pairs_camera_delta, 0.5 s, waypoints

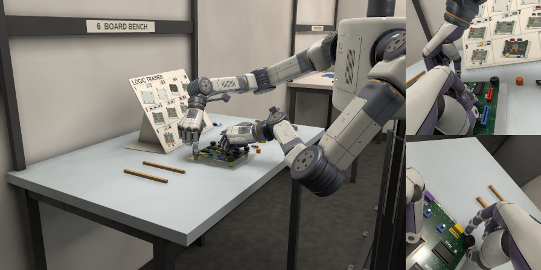R -26 49 1298, 1 96 27, -29 26 -92, 11, tips 6 28 124, 24 64 126, 7 45 69, -9 41 62, -22 39 56. L 89 47 1336, -32 64 70, 92 38 8, 0, tips 21 -44 81, 17 -51 125, 6 -44 74, -10 -40 66, -22 -39 59. Base. Camera 433, 0 -96 -27

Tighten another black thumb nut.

R: position x=-2 y=+1 z=+1 rotation rx=-0.1 ry=+0.1 rz=-0.1 grip=-11 thumb thumb_x=+6 thumb_y=+15 thumb_z=-1 index index_x=-1 index_y=-16 index_z=-3 middle middle_x=+0 middle_y=+0 middle_z=+0 ring ring_x=+0 ring_y=+0 ring_z=+0 little little_x=+0 little_y=+0 little_z=+0 | L: position x=-3 y=+16 z=+3 rotation rx=-1.0 ry=+0.1 rz=-1.3 thumb thumb_x=+0 thumb_y=+0 thumb_z=+0 index index_x=-1 index_y=-4 index_z=+0 middle middle_x=+0 middle_y=+0 middle_z=+0 ring ring_x=+0 ring_y=+0 ring_z=+0 little little_x=+0 little_y=+0 little_z=+0 | base forward=+0 left=+0 turn_left=+0.0
